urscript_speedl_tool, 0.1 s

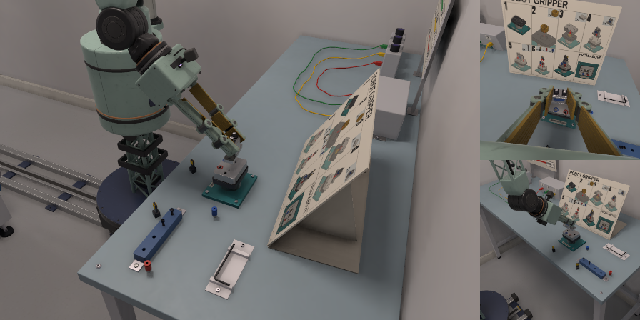R -10 491 708, 68 70 -21, -31 1 -95, 35. Camera 629, 1 61 79, 100 -2 0

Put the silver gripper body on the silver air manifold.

speedl(in_tool([-0.035, 0.031, 0.029, -0.13, 0.01, 0.15]), a=5)
rq_move(216)
